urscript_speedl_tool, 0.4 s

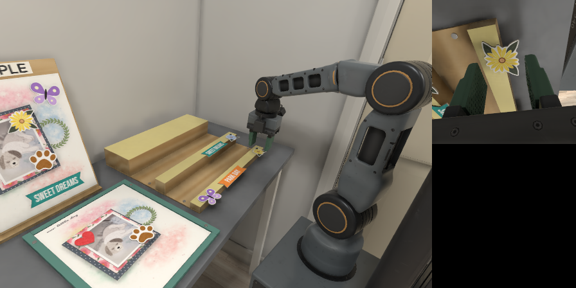R 179 363 744, 0 100 1, 84 1 -54, 46. Base. Camera 416, 4 45 89, 100 -8 0

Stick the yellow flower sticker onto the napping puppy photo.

speedl(in_tool([0.000, -0.006, 0.055, 0.00, 0.00, -0.02]), a=5)
rq_move(129)
set_base([0.000, 0.000, 0.000])
